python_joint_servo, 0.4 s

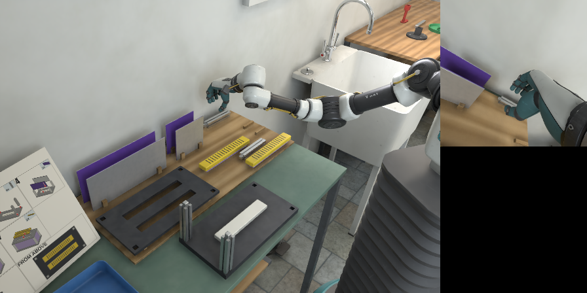R joints 26 40 85 -5 -82 55, 502 -610 1020, 12 -23 -97, 42 -87 26, 38, tips 15 20 124, 21 73 125, 4 74 126, -13 74 121, -27 76 109. Torso joints 380. Base. Camera 905 555 1742, -28 -75 -60, -95 32 4
arm.servo_j([0.462, 0.701, 1.476, -0.093, -1.426, 0.963])
arm.gripper.move(0.038)
arm.move_thumb(0.015, 0.020, 0.124)
arm.move_index(0.021, 0.073, 0.125)
arm.move_middle(0.004, 0.074, 0.126)
arm.move_ring(-0.013, 0.074, 0.121)
arm.move_little(-0.027, 0.076, 0.109)
torso.move(0.380)
base.move(0.000, 0.000, 0.000)

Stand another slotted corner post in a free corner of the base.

arm.servo_j([0.445, 0.709, 1.186, -0.211, -1.225, 0.912])
arm.move_ring(-0.012, 0.073, 0.121)
